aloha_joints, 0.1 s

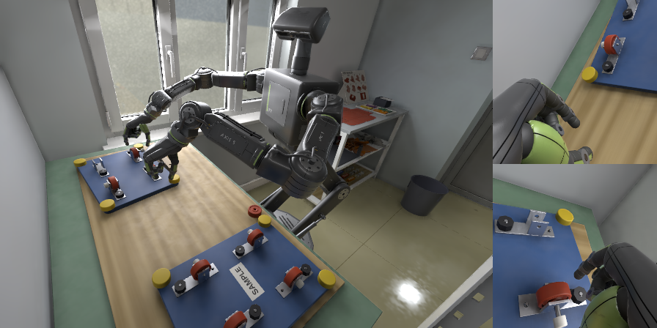R joints 86 41 -97 83 51 -54 73, 645 -224 94, 10 11 -99, 97 -24 7, 46, tips 15 5 124, 15 88 126, 7 44 74, -10 40 66, -22 39 59. L joints 72 45 -61 98 61 -75 29, 564 183 176, 0 0 -100, -94 34 0, 14, tips 15 -27 125, 15 -68 125, 6 -43 74, -9 -40 66, -21 -39 59. Torso joints 344. Base. Camera 577 765 565, -37 -77 -52, -92 39 8
[1.256, 0.779, -1.060, 1.719, 1.071, -1.312, 0.500, 0.15, 0.015, -0.027, 0.125, 0.015, -0.068, 0.125, 0.006, -0.043, 0.074, -0.009, -0.040, 0.066, -0.021, -0.039, 0.059, 1.496, 0.722, -1.693, 1.448, 0.897, -0.948, 1.278, 0.48, 0.015, 0.005, 0.124, 0.015, 0.088, 0.126, 0.007, 0.044, 0.074, -0.010, 0.040, 0.066, -0.022, 0.039, 0.059, 0.344, 0.000, 0.000, 0.000]

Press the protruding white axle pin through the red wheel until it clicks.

[1.258, 0.779, -1.059, 1.718, 1.072, -1.314, 0.499, 0.14, 0.015, -0.027, 0.124, 0.015, -0.068, 0.125, 0.006, -0.043, 0.074, -0.009, -0.040, 0.066, -0.021, -0.039, 0.060, 1.519, 0.714, -1.718, 1.397, 1.007, -0.872, 1.050, 0.48, 0.015, 0.005, 0.124, 0.015, 0.088, 0.126, 0.007, 0.044, 0.074, -0.010, 0.040, 0.066, -0.021, 0.039, 0.059, 0.343, 0.000, 0.000, 0.000]
